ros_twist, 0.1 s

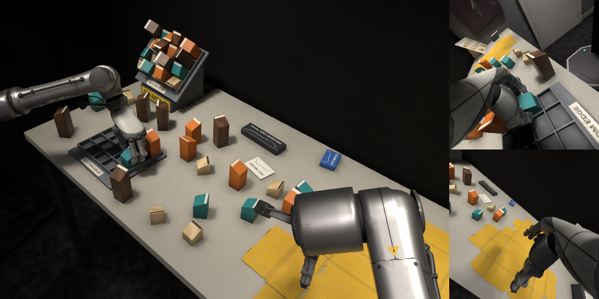R 523 -379 264, 0 0 -100, 100 0 0, 104, tips 9 -10 133, 25 112 135, 6 113 135, -11 113 131. L 638 248 57, -2 1 -100, 12 99 0, 37, tips 14 -24 134, 25 -76 136, 7 -76 135, -11 -46 61. Base. Camera 97 -459 830, 63 43 -65, 60 -80 5

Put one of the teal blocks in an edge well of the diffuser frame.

right_twist: {linear: {x: 0.000, y: 0.000, z: 0.000}, angular: {x: 0.00, y: 0.00, z: 0.00}}
right_gripper: {position: 0.104}
right_thumb: {thumb_x: 0.000, thumb_y: 0.000, thumb_z: 0.000}
right_index: {index_x: 0.000, index_y: 0.000, index_z: 0.000}
right_middle: {middle_x: 0.000, middle_y: 0.000, middle_z: 0.000}
right_ring: {ring_x: 0.000, ring_y: 0.000, ring_z: 0.000}
left_twist: {linear: {x: -0.002, y: -0.009, z: 0.070}, angular: {x: 0.00, y: 0.00, z: 0.00}}
left_gripper: {position: 0.046}
left_thumb: {thumb_x: -0.010, thumb_y: 0.040, thumb_z: -0.002}
left_index: {index_x: -0.002, index_y: -0.044, index_z: 0.000}
left_middle: {middle_x: 0.002, middle_y: -0.044, middle_z: 0.001}
left_ring: {ring_x: 0.000, ring_y: 0.011, ring_z: 0.030}
cmd_vel: {linear: {x: 0.000, y: 0.000}, angular: {z: 0.00}}
